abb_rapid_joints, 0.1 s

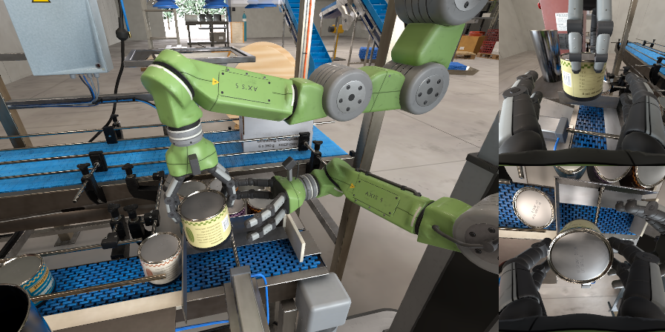R joints -4 4 74 26 125 141 -58, 545 -166 219, -10 0 -100, -99 -12 10, 81, tips 19 -51 147, 18 46 147, -18 51 147, -18 -56 146. L joints -71 11 7 66 66 94 -24, 468 -166 194, 99 14 -10, 14 -99 -2, 126, tips 18 74 147, 18 -74 147, -18 -74 147, -18 74 147. Torso joints 737. Camera 540 280 558, -18 -85 -50, -98 21 -1
T_ROB_R: MoveAbsJ [-4.0,4.0,74.1,25.9,125.2,141.3,-57.8], vmax, fine, tool0;
T_ROB_R: g_MoveTo 81.1;
T_ROB_R: Set_thumb [19.3,-51.0,147.1];
T_ROB_R: Set_index [18.4,46.1,146.6];
T_ROB_R: Set_middle [-18.4,50.8,146.6];
T_ROB_R: Set_ring [-18.4,-56.1,146.3];
T_ROB_L: MoveAbsJ [-70.8,11.3,7.2,65.7,66.3,93.6,-24.5], vmax, fine, tool0;
T_ROB_L: g_MoveTo 126.1;
T_ROB_L: Set_thumb [18.4,74.0,146.6];
T_ROB_L: Set_index [18.4,-74.1,146.5];
T_ROB_L: Set_middle [-18.4,-74.1,146.5];
T_ROB_L: Set_ring [-18.4,74.1,146.5];
Set_torso [736.8];

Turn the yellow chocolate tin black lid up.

T_ROB_R: MoveAbsJ [-4.1,3.8,74.4,26.1,125.2,141.2,-58.0], vmax, fine, tool0;
T_ROB_R: g_MoveTo 66.1;
T_ROB_R: Set_thumb [18.5,-26.0,145.0];
T_ROB_R: Set_index [18.4,6.0,137.5];
T_ROB_R: Set_middle [-18.4,7.4,138.8];
T_ROB_R: Set_ring [-18.4,-8.0,139.3];
T_ROB_L: MoveAbsJ [-67.9,12.4,6.7,64.4,67.8,89.3,-22.3], vmax, fine, tool0;
